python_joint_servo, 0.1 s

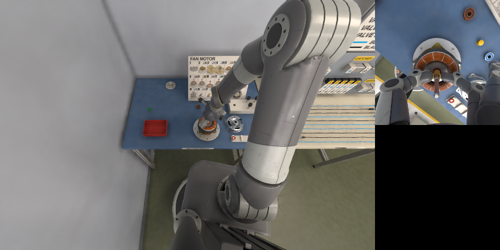R joints -7 29 11 131 -9 19 49, 455 140 99, 6 9 -99, 83 -55 0, 15, tips 0 -22 158, 30 118 162, 0 17 160, -30 117 163. Torso joints 873. Base. Camera 3 170 873, 46 10 -88, 21 -98 0
arm.servo_j([-0.125, 0.510, 0.185, 2.279, -0.159, 0.325, 0.862])
arm.gripper.move(0.015)
arm.move_thumb(0.000, -0.022, 0.158)
arm.move_index(0.030, 0.118, 0.162)
arm.move_middle(0.000, 0.017, 0.160)
arm.move_ring(-0.030, 0.117, 0.163)
torso.move(0.873)
base.move(0.000, 0.000, 0.000)

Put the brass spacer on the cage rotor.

arm.gripper.move(0.013)
arm.move_thumb(0.000, -0.020, 0.157)
arm.move_middle(0.000, 0.016, 0.160)
arm.move_ring(-0.030, 0.118, 0.162)
